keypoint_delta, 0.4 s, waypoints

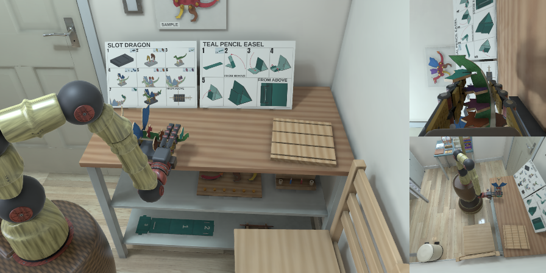R -149 865 1035, 23 -6 97, 1 100 6, 48. Base. Camera 1691, -2 65 76, 100 4 0

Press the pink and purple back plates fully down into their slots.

R501503499500512502499494500 B500500500
